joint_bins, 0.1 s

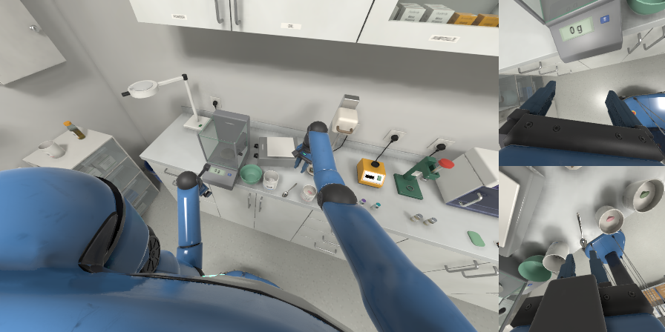R joints -14 55 40 5 -101 42, 673 -52 1076, -12 6 -99, -46 -89 0, 30. L joints 26 -6 124 0 -91 131, 435 386 1029, 40 19 -90, -33 -88 -33, 94. Torso joints 819. Camera 102 25 1739, 59 20 -78, 32 -95 0

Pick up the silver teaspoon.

128 129 128 128 128 128 81 128 129 129 128 127 128 255 124
